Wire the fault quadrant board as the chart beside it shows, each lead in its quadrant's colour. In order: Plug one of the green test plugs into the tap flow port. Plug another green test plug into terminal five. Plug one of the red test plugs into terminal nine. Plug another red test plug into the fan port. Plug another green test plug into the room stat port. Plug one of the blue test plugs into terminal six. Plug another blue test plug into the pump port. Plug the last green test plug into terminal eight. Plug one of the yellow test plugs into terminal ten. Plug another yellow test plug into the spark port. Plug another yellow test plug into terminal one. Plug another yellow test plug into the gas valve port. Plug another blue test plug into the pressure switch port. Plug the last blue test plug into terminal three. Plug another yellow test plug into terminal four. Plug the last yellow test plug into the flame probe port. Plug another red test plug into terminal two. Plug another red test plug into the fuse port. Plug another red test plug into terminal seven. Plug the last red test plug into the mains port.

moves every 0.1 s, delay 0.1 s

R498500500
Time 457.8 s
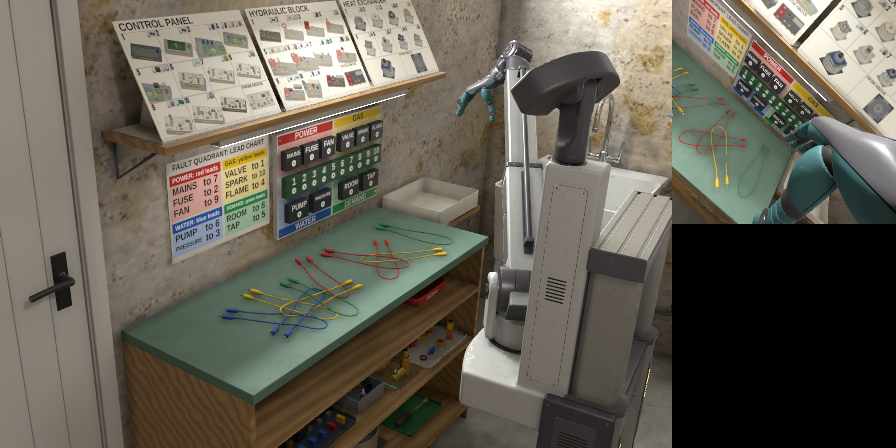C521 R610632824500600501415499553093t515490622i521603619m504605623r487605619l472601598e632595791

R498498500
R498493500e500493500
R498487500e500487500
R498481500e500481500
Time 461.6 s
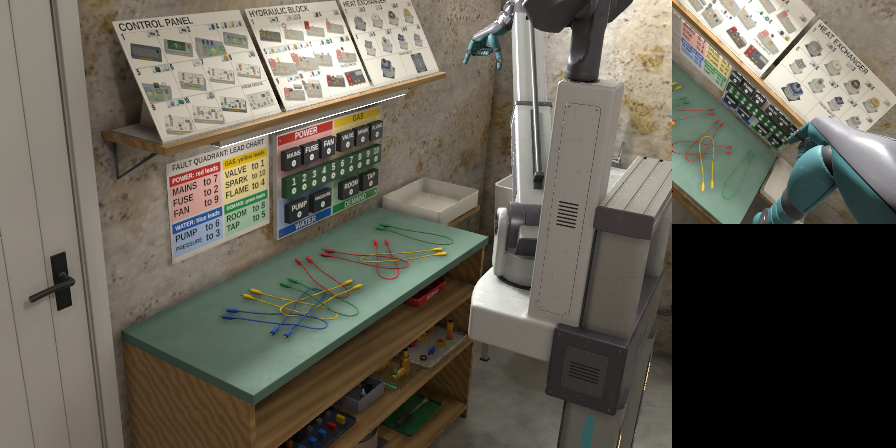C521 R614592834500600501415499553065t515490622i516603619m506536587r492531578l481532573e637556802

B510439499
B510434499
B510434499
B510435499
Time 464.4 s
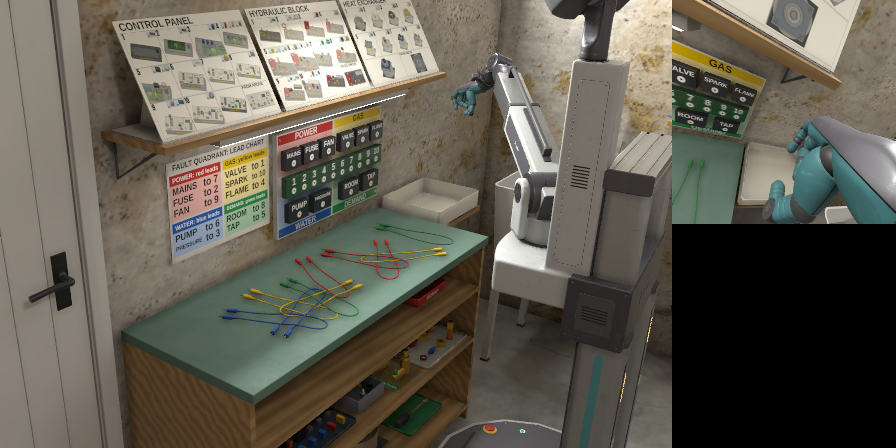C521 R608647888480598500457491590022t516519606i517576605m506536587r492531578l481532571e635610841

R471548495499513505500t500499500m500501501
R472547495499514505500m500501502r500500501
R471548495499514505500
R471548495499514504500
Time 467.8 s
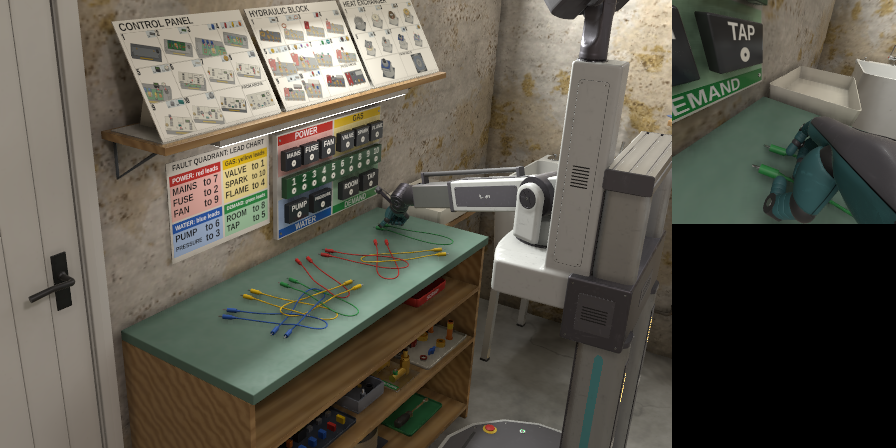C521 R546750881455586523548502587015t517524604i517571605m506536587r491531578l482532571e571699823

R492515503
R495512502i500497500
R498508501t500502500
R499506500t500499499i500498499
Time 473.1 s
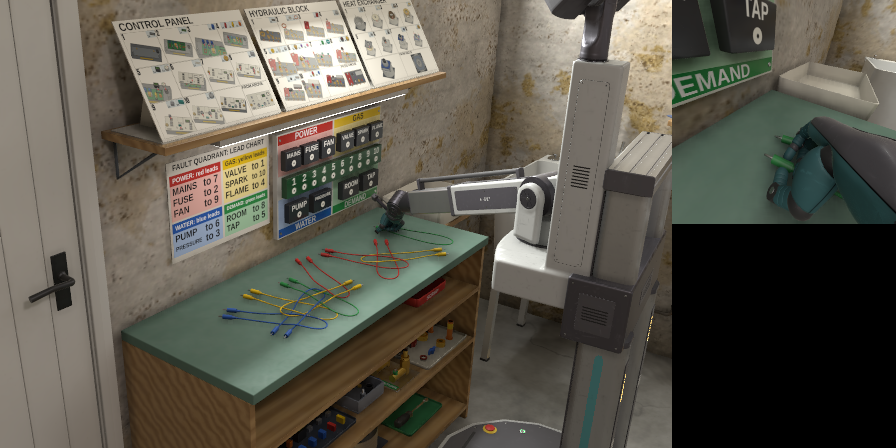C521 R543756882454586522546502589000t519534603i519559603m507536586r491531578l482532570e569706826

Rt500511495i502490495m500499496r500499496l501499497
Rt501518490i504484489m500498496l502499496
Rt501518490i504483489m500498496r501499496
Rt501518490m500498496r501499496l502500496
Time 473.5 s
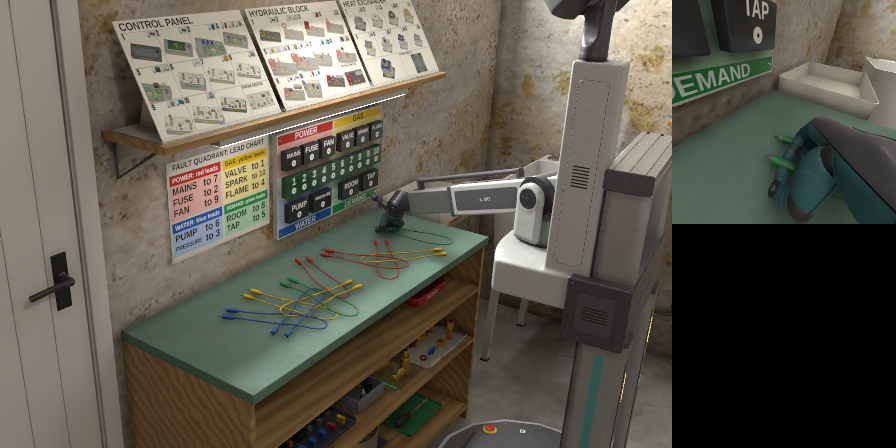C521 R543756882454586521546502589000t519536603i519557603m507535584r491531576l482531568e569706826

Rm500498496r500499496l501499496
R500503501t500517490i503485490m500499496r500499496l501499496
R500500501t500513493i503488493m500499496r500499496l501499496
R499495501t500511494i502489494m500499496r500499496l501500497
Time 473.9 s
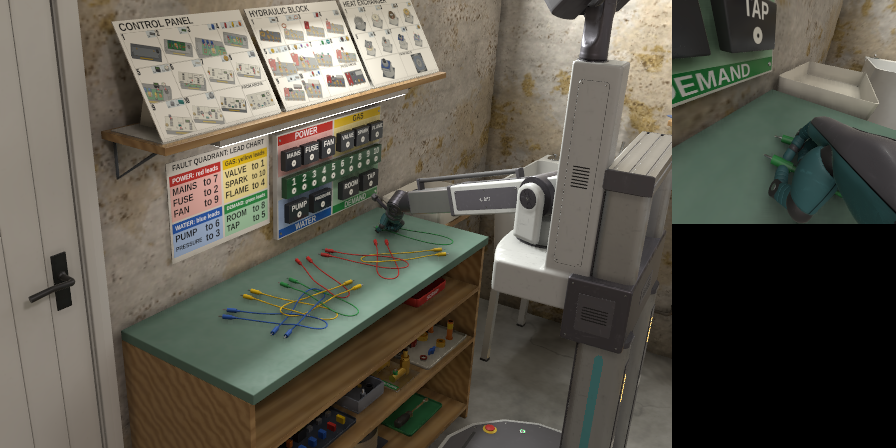C521 R543756882454586521546503589000t519536604i519557603m507533579r492530572l484530563e569706826

R500486502t500509495i502491495m500499496r500499496l500500497
R500477503501501500500t500505497i501494497m500499496r500499496
R503469509502503499500t500502498i499496498m500500496r500499496
R505465515503504498500i500496498m500501498r500500497l500501500
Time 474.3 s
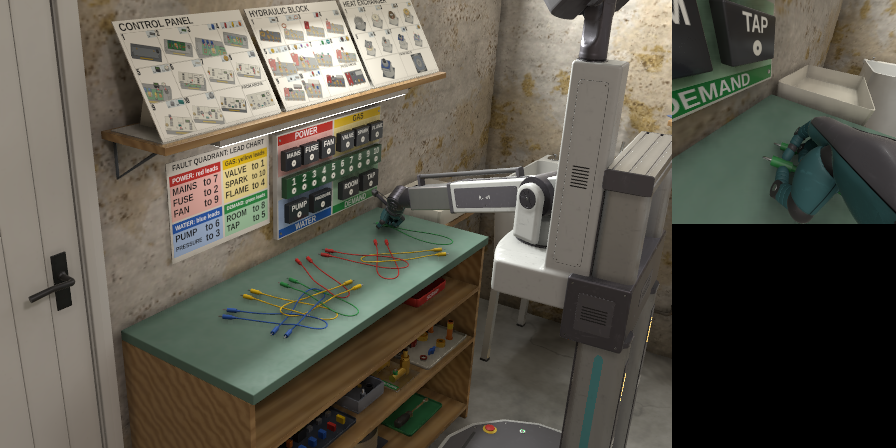C521 R543751883455586522547502588000t518536604i520558604m507532574r492528568l484530559e569701826

R507464524504506498500i501496498m500501501r500501499l500501502
R509464531505507497500i501495497
R509465533505507497500m500501502l500500503
R507467533504507497500
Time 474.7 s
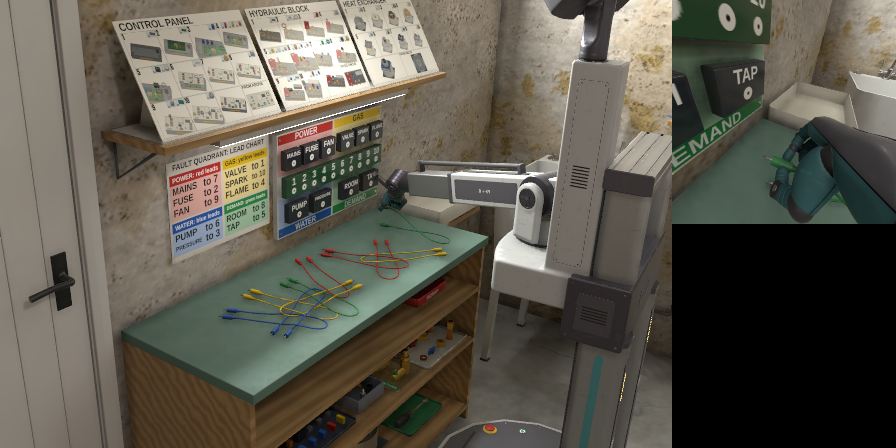C521 R546735892460586530553496584000t518536604i519559604m507533573r492529567l483531559e568689832

R499474530504505498500t501504497r500501498l501500501
R491484525503503498500i501494497m500500499r500500497l501500499
R488492518502502499500t501505497m500499497
R488498511t500503498i501496498m500499498r499500497
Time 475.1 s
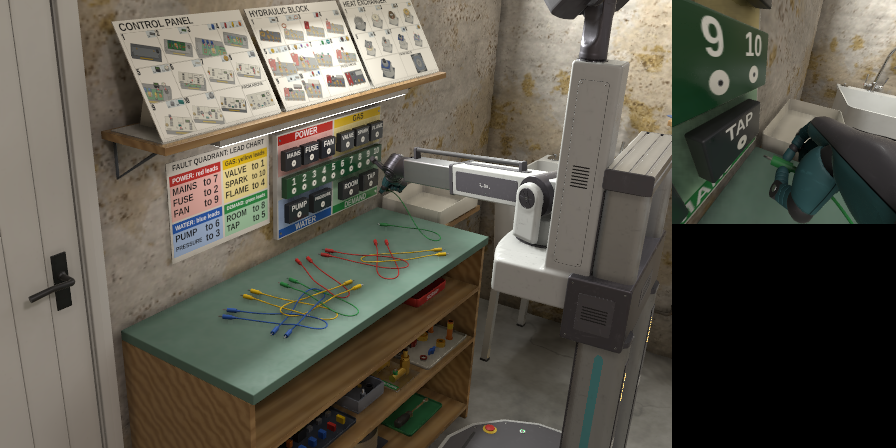C521 R547724905465586537559490580000t518536604i519558604m507533574r492529567l483531559e564682842

R492500505t500502498m500500501r499500499l501500502
Rm500501503r499501501l500500503
Rm500501504r500501502l501500504
hold
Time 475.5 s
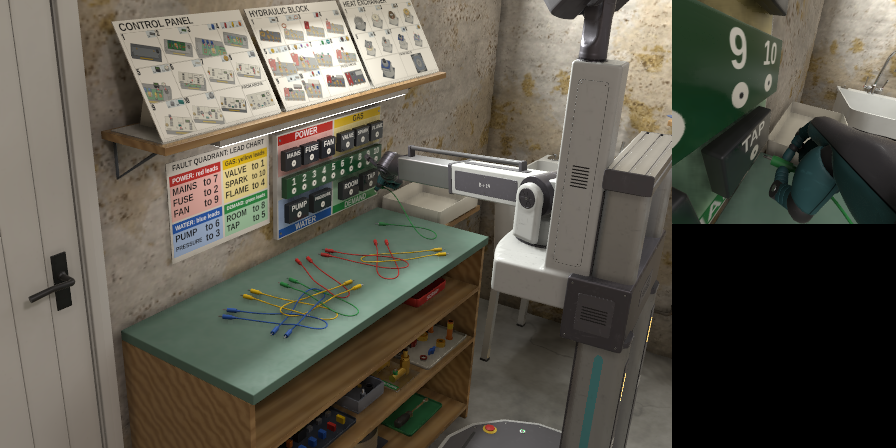C521 R543724908465586538560489579000t518536604i519558604m507533574r492529567l483531560e560681845

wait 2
R497500503m500500502r499500500l500501502
R494500505
R493500505
R495500504
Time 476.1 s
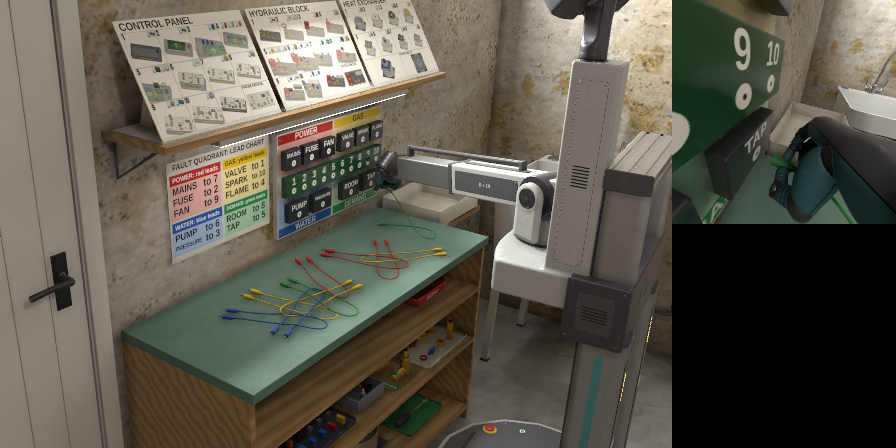C521 R542724909465586538560489579000t518536604i519558604m507533577r492530570l483531562e559682845

R496500503
R497500502
R498500502
Rt501502499m500500499
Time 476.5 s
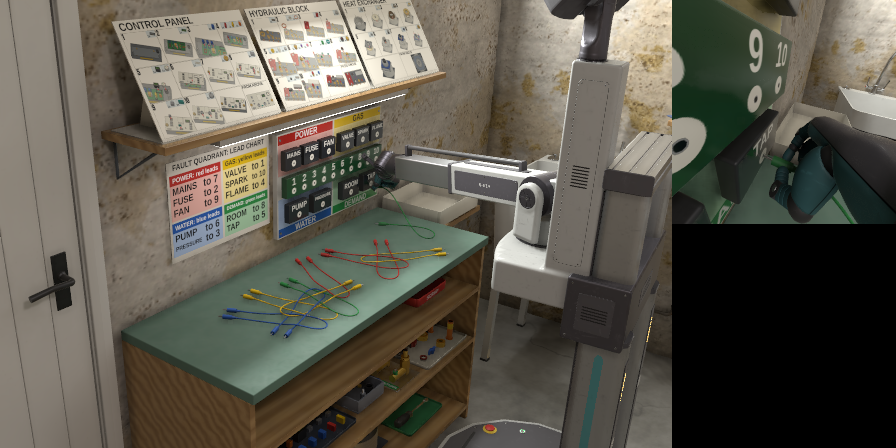C521 R541724910465586538560489579000t518536604i519559604m507533578r492530570l482531562e558682847

Rt501503498i500495497m500500498r500500498l501500500
Ri501494497m500500497r500500496l501500499
Rt501504498m500499496l501500497
R500500499t502505497m500499496r500499496l501500497
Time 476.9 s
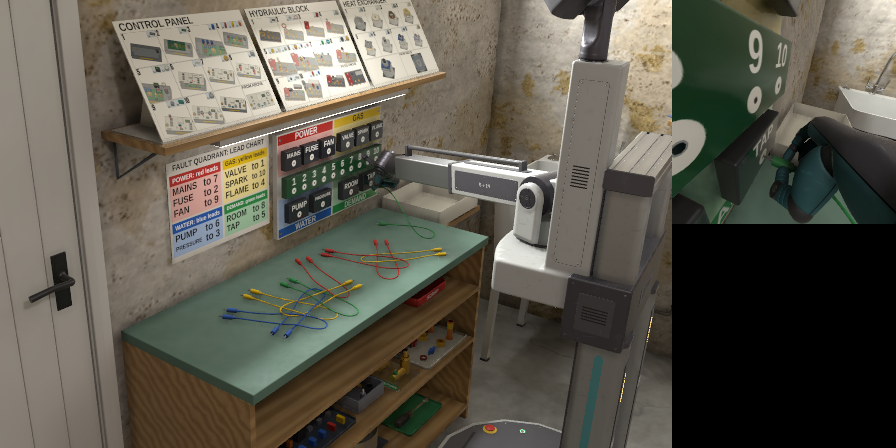C521 R541724910465586538560489579000t518536604i519558604m507533576r492530569l482531562e558682847

R502500497i501493496m500499496r500500496l501500497
R502499497m500500497r500500496
R500498498t501503498i501495497r500500497
R499498500t500502499i501497499m500500501r500500499l501500502
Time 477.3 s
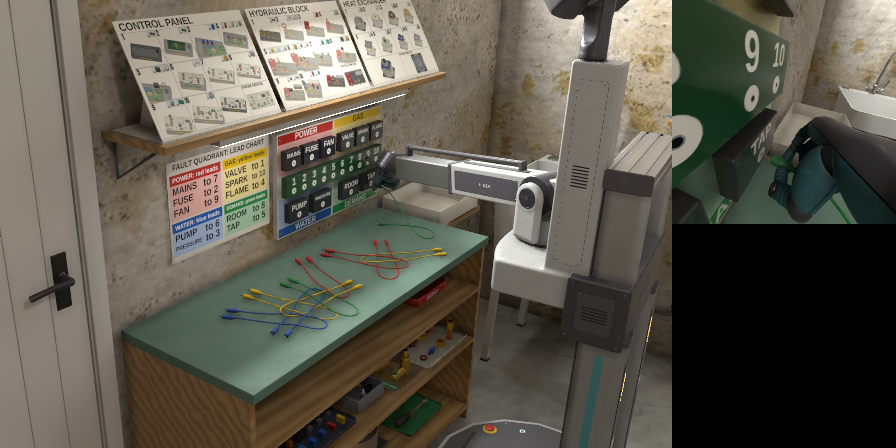C521 R541723909465586538560489579000t519536604i519558604m507532571r492530565l483531558e558681846

R498499502m500500504r500500502l501500504
R497500503m500501505r500500503l501500505
R496500502i500496498m500501504r499500503
hold
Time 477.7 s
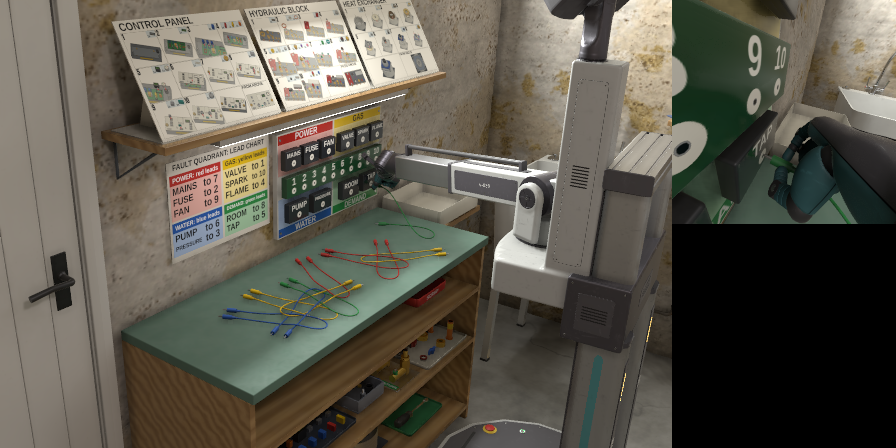C521 R541723910465586538560489579000t519535605i519559604m507533574r492529567l483531560e558681846

hold
Rm500500502l501500502
hold
Rt500503498i501495497
R498499502t500506496i501493495m499500500l501501501
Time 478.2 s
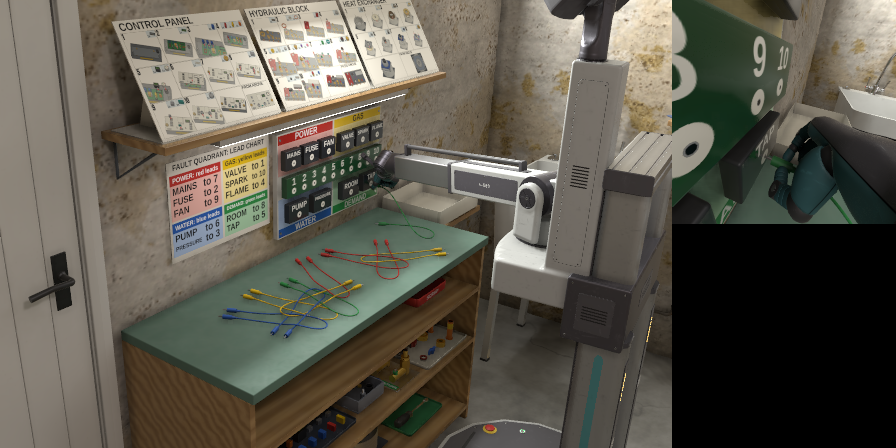C521 R540723910465586538560489579000t519535605i519558604m507533577r492529570l483530562e557681847

R497499504t501509495i502490494m500500497r500500496l501501499
R495499505m500499496l501500497
R493500505t502510495i502490494m500499496
R492500505t503512493i503488493m500499496r500500496l501500498
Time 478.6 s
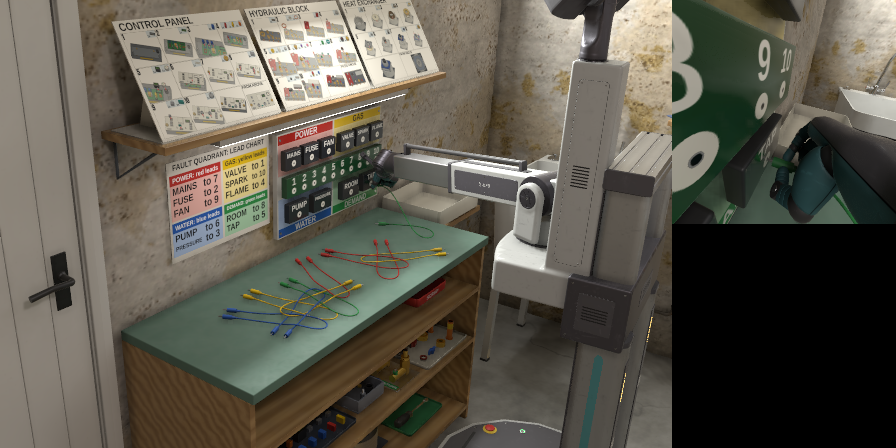C521 R539723911465586538560489579000t518536604i519557603m507533575r492529568l483531560e556681848

R492501505t503514491i503487491r500500496l500500498
R492501504t504516490i503486490m500500497
R492501504t505518489i504484489
Rt505518488
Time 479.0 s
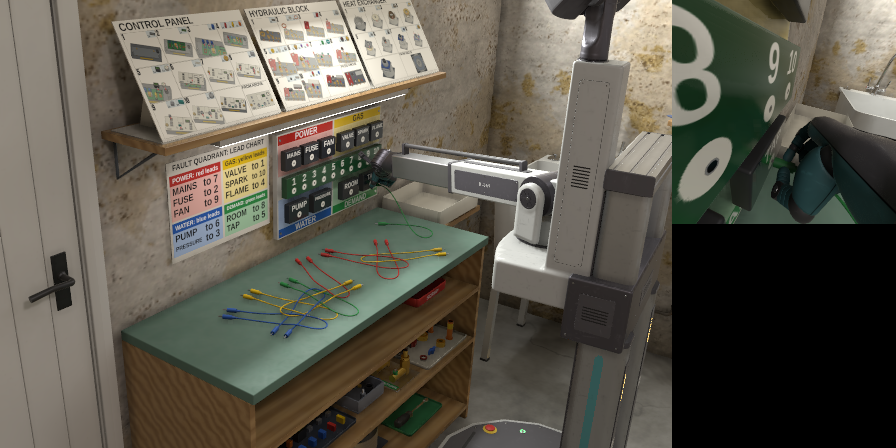C521 R538722912465586538560489579000t516536604i519557602m507532571r492529564l482531557e555681849

R494501502
hold
hold
R498500500t503510494i502492495
R500500498t500499500i500499500r500500501
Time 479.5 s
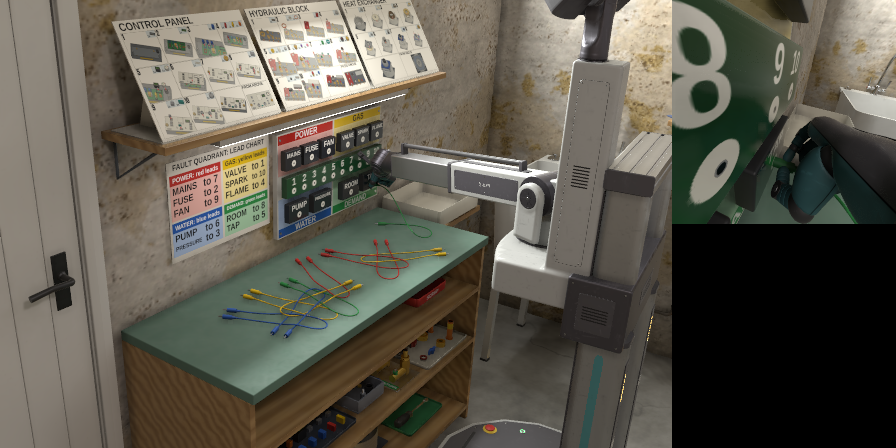C521 R537723912465586538560489579000t517537604i519557602m507532570r492529564l482531557e554681849

Ri499500500r500500501
Ri499500500r500500499
Rt500499499i500500499r500500499
Rt500498499i500500499
Rt500495500i499504500m500500501r500500501l500500501
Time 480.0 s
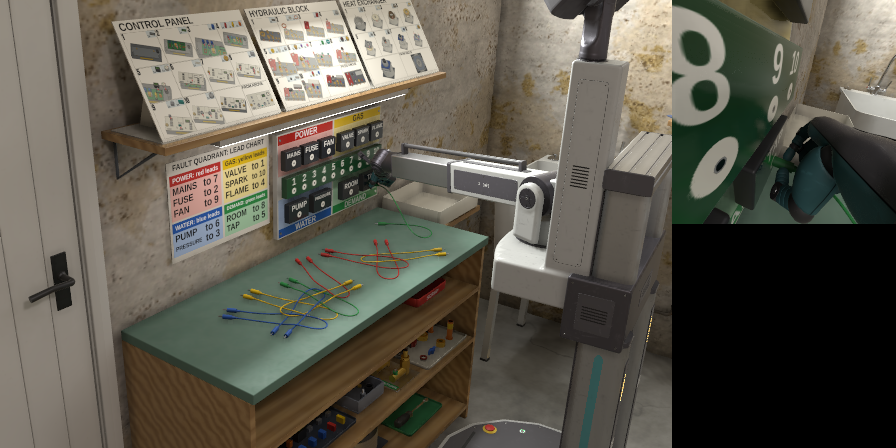C521 R537722912465586538560489579000t517535605i519559603m507532570r492529565l482531557e555681849

Rt500494500i498507502m500500503r500500505l500500502
Rt500496500i498508502m500502511r500499506l500501509
R500500500t500499500i499504502m500501508r499501509l500500506
R501496499t500497500i499503501m500501508r499502508l500501507
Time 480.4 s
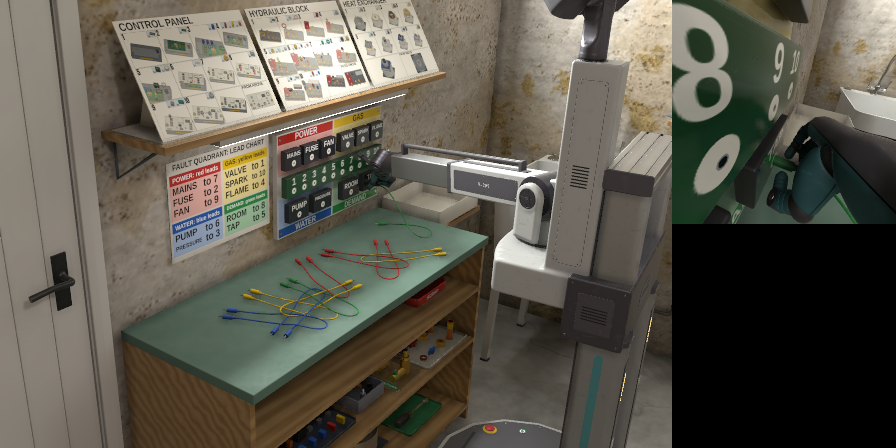C521 R537723912465586538560489579005t517529604i518566604m507532574r492529569l482531560e555681848

R504492496t500494500i499505500m499501505r499501503l500501502
R508489492t500492501i499508500m499501505r500502503l500502506
R513488488r500501502l500501505
R519489484499498500500m500501503
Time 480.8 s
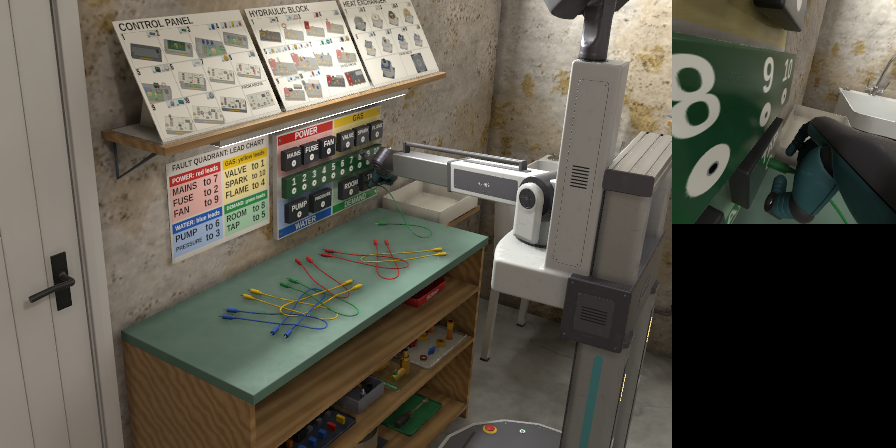C521 R539720910465586538560489579014t517524604i517572605m506534583r491530576l482532566e556678847

R524493481499495501500i500501500m500501502r500500501
R527504479498491501500m500502502
R528516477497487501500
R527528478496484502500
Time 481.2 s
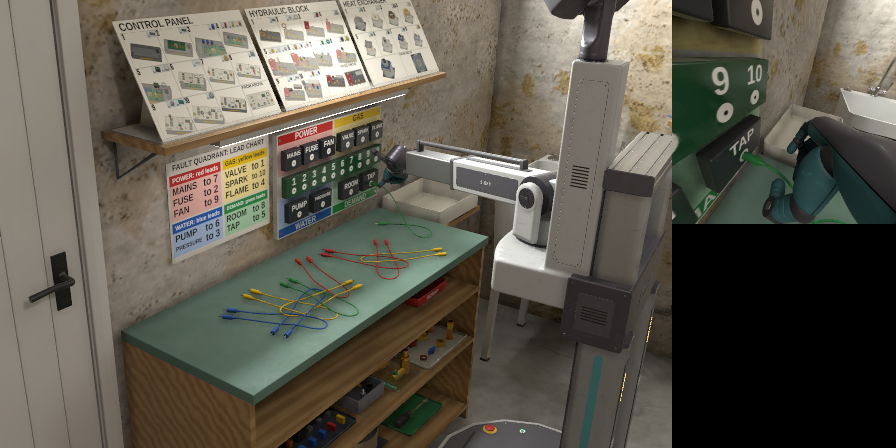C521 R549718902462586534554491584020t517521605i517576605m506535586r491531578l482532570e568676839

R524536479496483502500
R519540482496483501500
R513542485496482501500
R503539492495483501500
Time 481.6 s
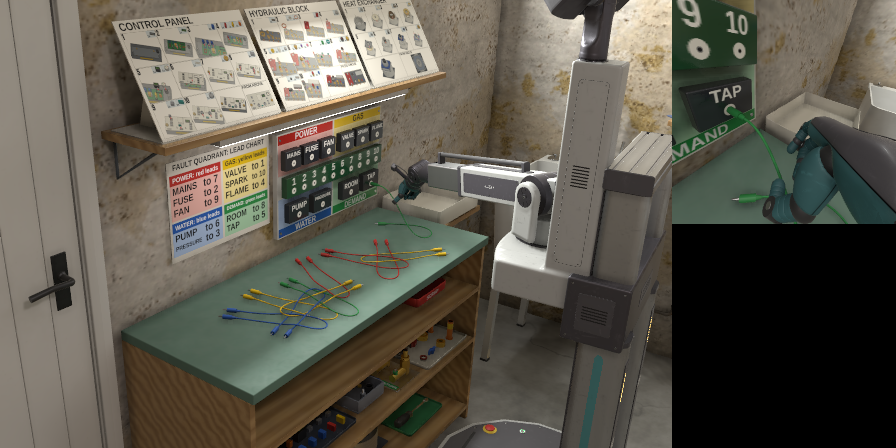C521 R558732892454586520533496594020t517521605i517576605m506536586r491531579l482532570e586686833

R494533498495484501500
R487521505497488501500
R484510509498492500500
R489504507
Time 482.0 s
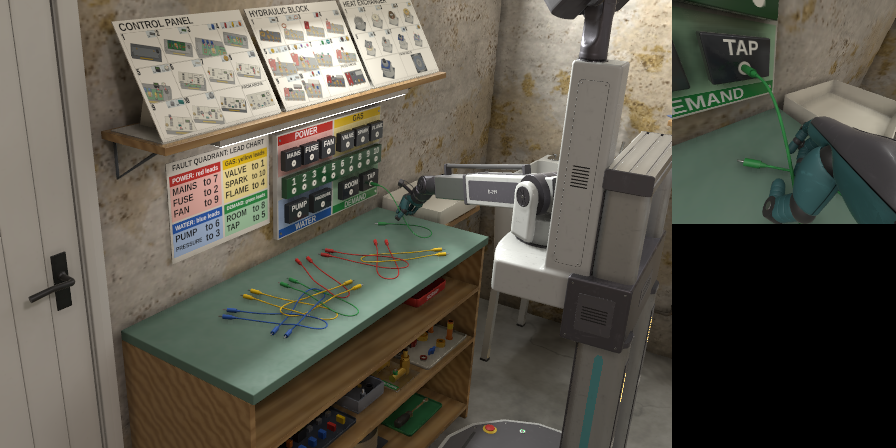C521 R557745890450586504512502599020t517521605i517576605m506536586r491531579l482532570e592696838

hold
hold
hold
hold
R492507503500496500500t500502499i500498500
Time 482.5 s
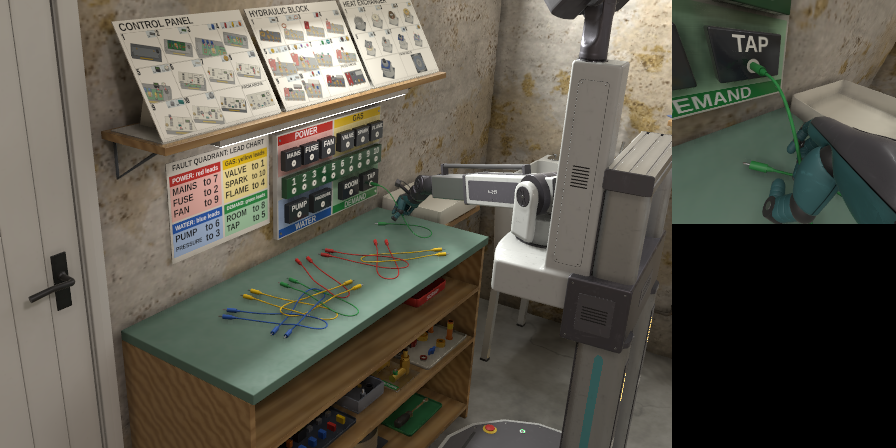C521 R555746892450587502508503600020t517521605i517576605m506536586r491531579l482532570e590697841

R485515505500492500500t500505499i500495500
R481518505500491501500
R482517503500492501500t501504499i501495500
R486513502500495500500i501495500
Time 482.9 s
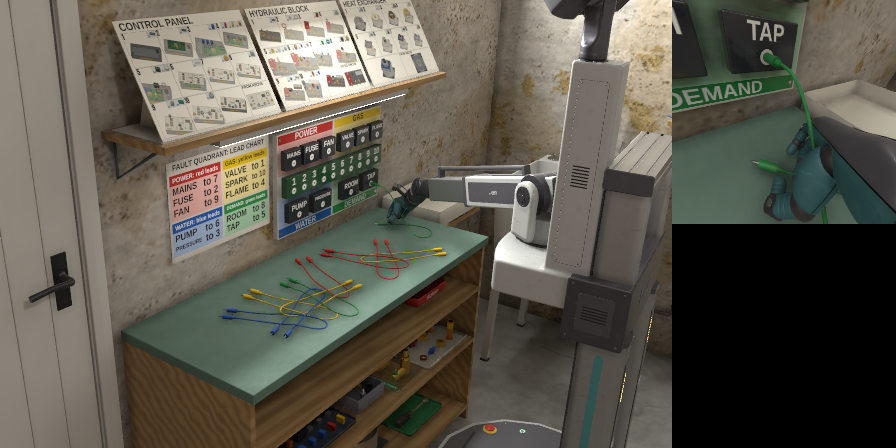C521 R550751893450586497500503600015t517524604i517572605m506536586r491531579l482532570e588701845

R491510501t500502500i500495500
R495508500t500502500i500495499
R498508499t500503500i501495499
R499507499t500503500i501495500
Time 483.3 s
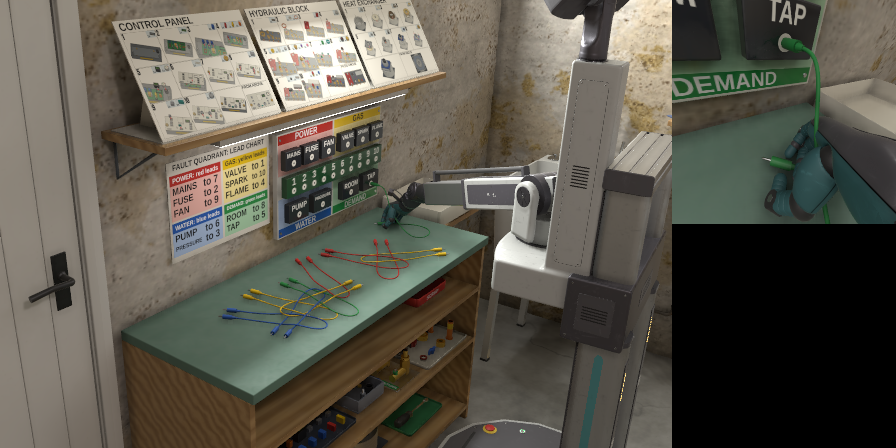C521 R546755894450586495495503600009t517527604i518566605m506536586r491531579l482532570e585705847

Rt500503500
R499505500t500503500i500497500
Rt499503500i499502501
R499504500t499504500
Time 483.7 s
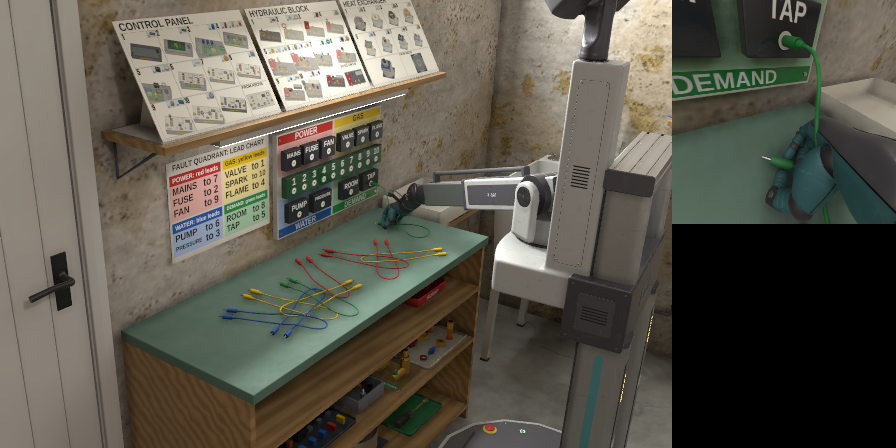C521 R546756894450586496495502600003t518531604i519561603m506536586r491531579l482532570e585706847

R499503500t499504501
Rt499504501
Rt499504501
Rt499504500
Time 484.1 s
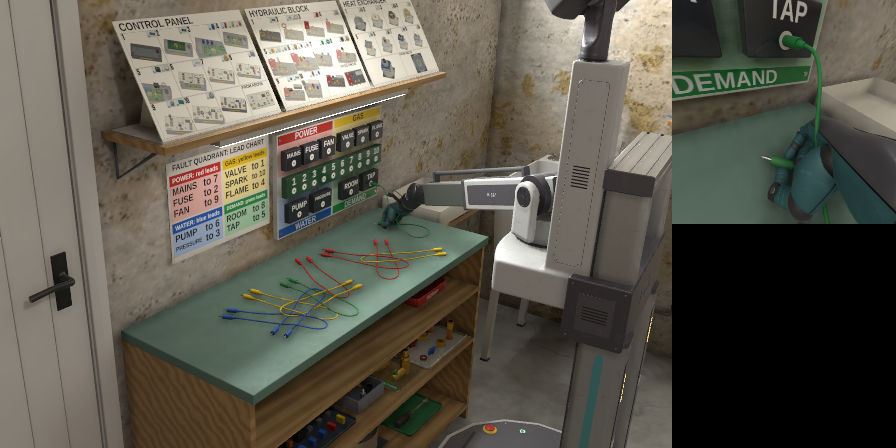C521 R545756894450586495495503600000t518534604i519562603m506536586r491531579l482532570e585706847

hold
Rt500505497i501494498m500499499r500500498l500500499
Rt501512493i503488494m500498496r500499496l501499497
Rt502517489i504483490l502499496
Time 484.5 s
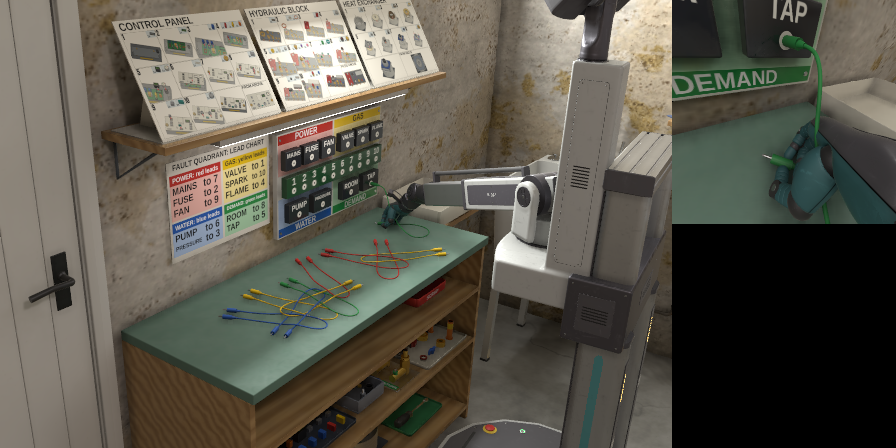C521 R545756894450586495495503600000t518537604i519562603m506536586r491531578l482532570e585706847

Rt501517489m500498496r500499496l502499496
Rt501518489i502484490m500498496r500499496l502500496
Rm500499496r500499496l501499496
Rm500499496r500499496l501499496
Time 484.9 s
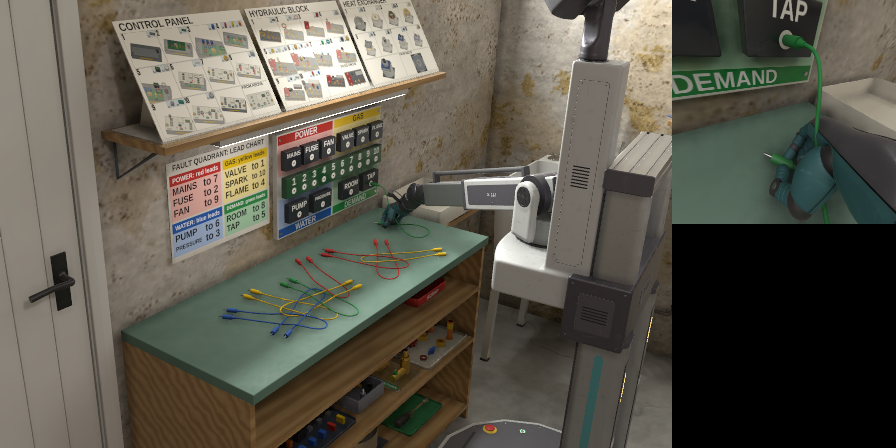C521 R545756894450586495495503600000t519538603i519559603m506534581r492530574l484531565e585706847

Rm501499496r500499496l500499496
Rm501499496r500499496
R500502500t501516490i503485491m500499496r500499496l500500498
R500499500t501513492i503488493m500499496r500499496l500501498
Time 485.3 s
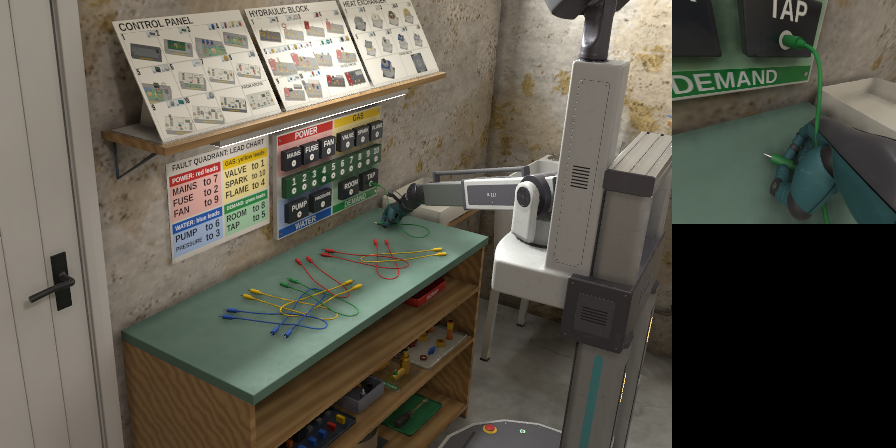C521 R545756894450586495495503600000t519538603i519559603m507532576r492529570l484530560e585706847

R499493500t500511493i502490494m500500496r500500496
R499483500t500508495i502492496r500500496l500501499
R498474498500502500500t500504497i501496498m500500497l500501499
R495466493498506500500t500503498i501497499m500501499l501500501
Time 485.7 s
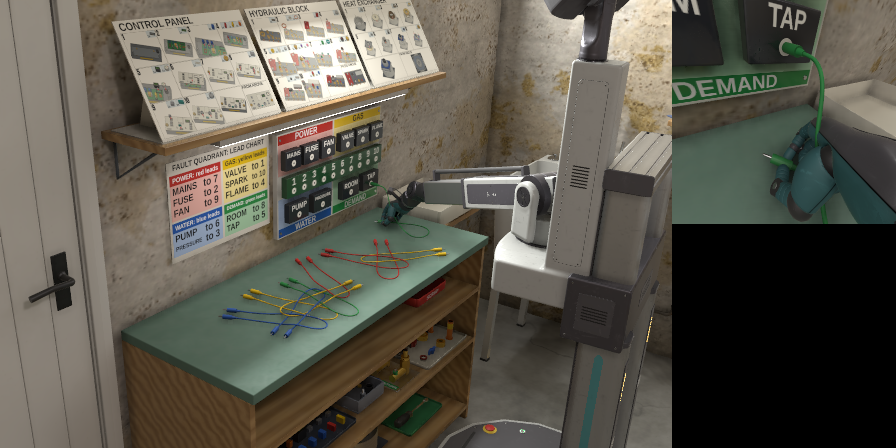C521 R545753894450586495495503600000t518538604i519560603m507532572r492528566l483531557e585703847

R490461487497509500500t500503498i500497499m500501501r500501499l501500502
R484459479497513500500m500501503r500501500l501500503
R478461474496515500500t500504498i500496498
R475464470495516500500i501495498m500500501
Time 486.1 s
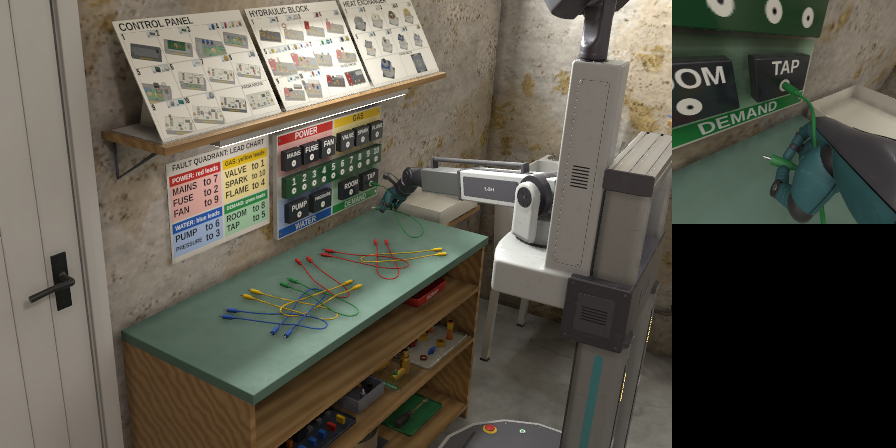C521 R541737888449586499508506599000t518537604i519560604m507533572r492529566l483531558e579688839

R473465469495516500500t500505498m500500499r500500497l500500501
R472466467496515500500t500506497i501494497m500500498l501500500
R472468467496514500500l500500499
R472468466496514499500t501506497m500500498
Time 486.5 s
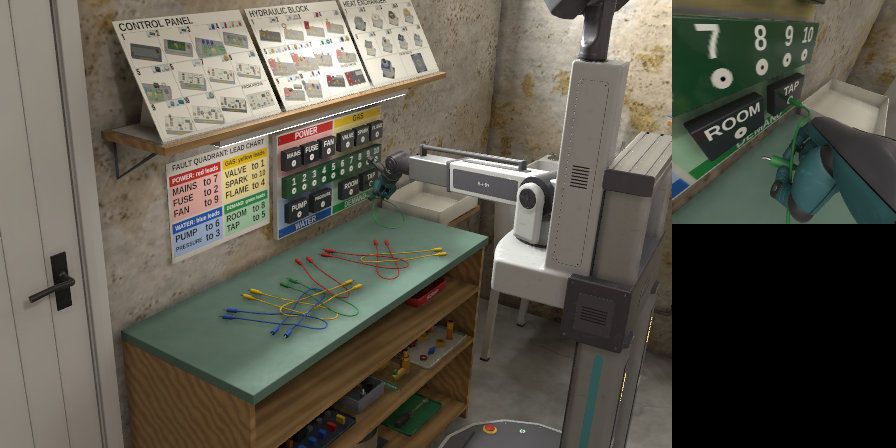C521 R531722875449586505530513594000t517537604i519560604m507533572r492529566l483531558e565674825

R471467466496515499500
R471468467496514500500
R472470470496513500500
R472476481496510500500
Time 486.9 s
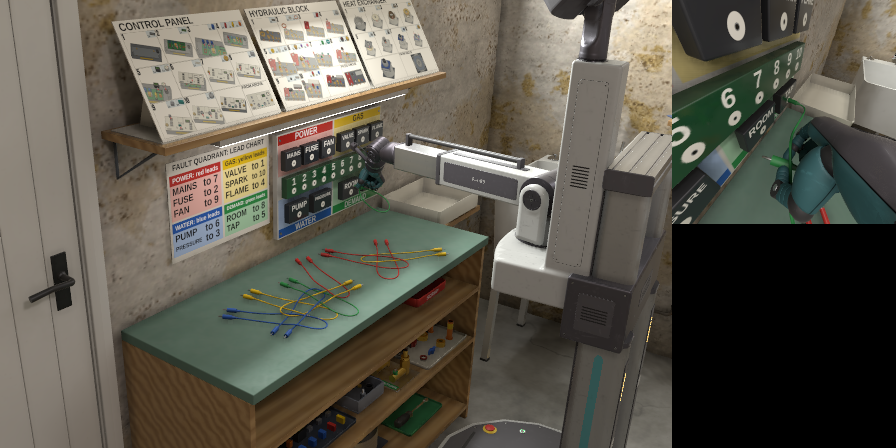C521 R519708862451586511550518585000t517537604i519560604m507533570r492529564l483531557e550661813

R473483493497507500500
R478492503
R485498507
R492500506
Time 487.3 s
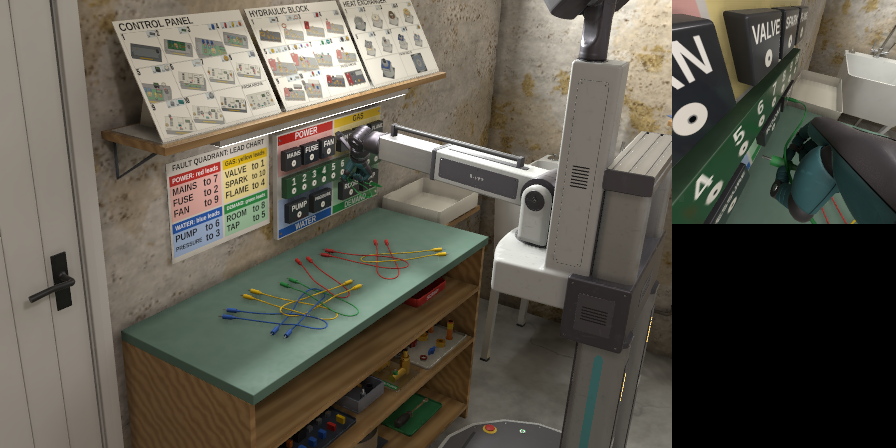C521 R509700857452587513559521578000t518537604i519560604m507533570r492529564l483531557e538653810

Rt501504498i501496498
Rt500503499i500498499m500500502r499500500l501500503
Rm500500504r499500502l501500504
R500500501m499500505r499501503l501500505
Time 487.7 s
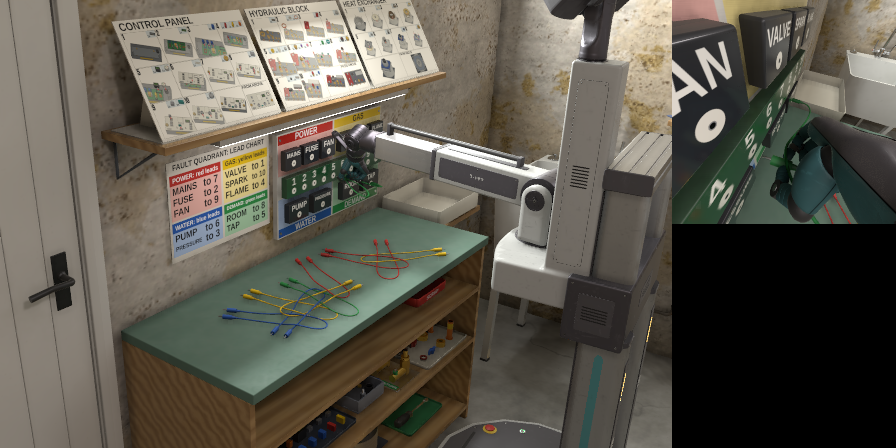C521 R507700858452587513559521578000t518537604i519560604m507533571r492529565l483531558e536653811

R497500504498501498500m499500505r500501502
R494499507497501496500
R493498507498500496500
R495499504499500498500m500501501r499500500l500500502
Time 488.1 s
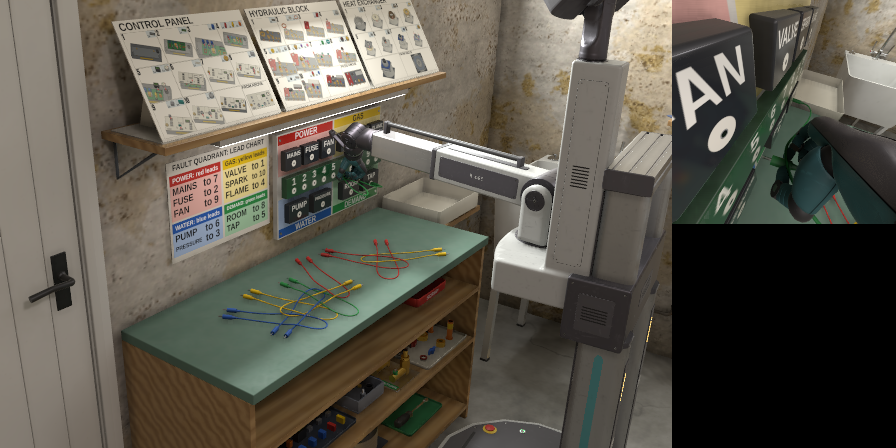C521 R505700860455589511560521577000t517537604i518561604m506533576r492530569l483531561e533652814

R496500503
R496500503
hold
hold
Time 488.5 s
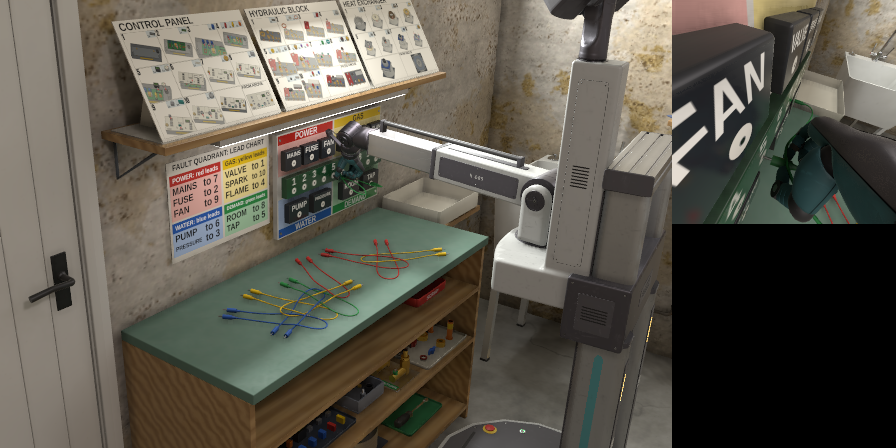C521 R504700861456589510560521577000t517537604i518561604m506533577r491530570l482531562e530652816

hold
R498500501t501504498i501496498m500500501l501501502
R495500502t501507496i501493496m501500500l501500501
R493501503t502509495i502491495m500499497r500500496l501500499
R492501504t502511494i502489494m500499496l501500497
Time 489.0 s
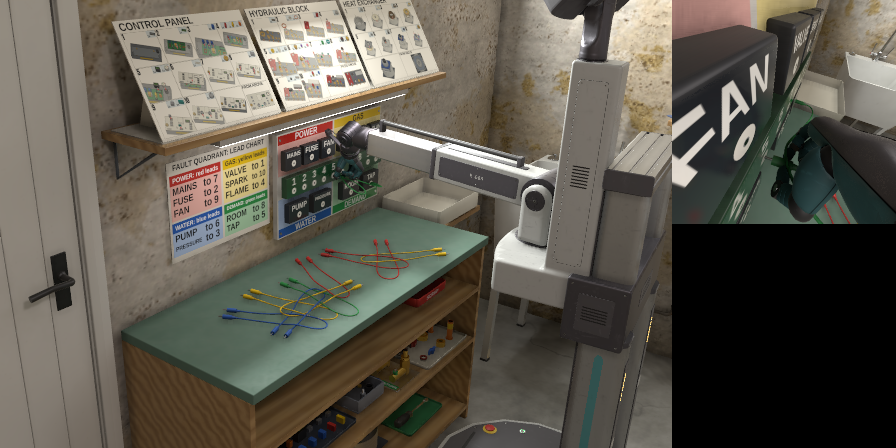C521 R503700861456589510560521577000t517537604i519560604m507533577r491530570l483531562e530652816

R492501504t503512493i503488493m500499496l501500497
R492501504t503514492i503486492m500500496r500500496l501500498
R492501504t504516490i502485490r500500496l501500498
R492500503t505517489i499485490m500500497
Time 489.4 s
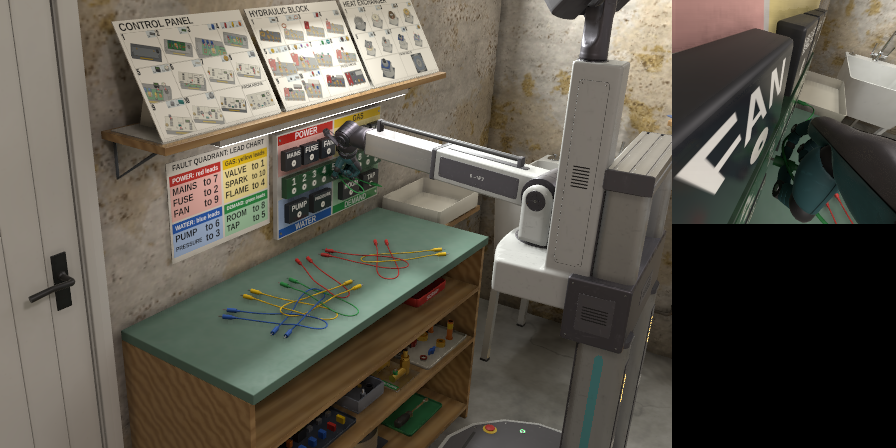C521 R501700862456589511561521577000t515538603i523558603m507532573r492530567l483531559e528652817

R493501503t505518488i502484490r500499497
Rt506518488
hold
hold
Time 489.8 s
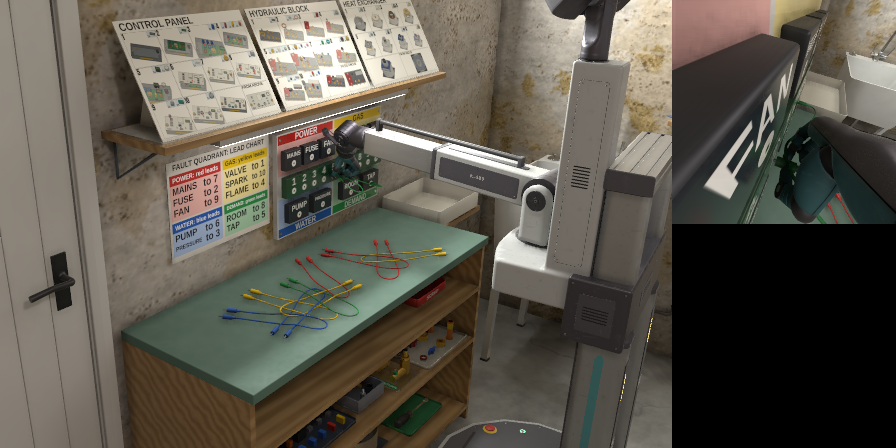C521 R501700863456589511561521577000t514539603i520558602m507532570r492529564l483531557e527652818

R494503501
R493503501
hold
R495501500
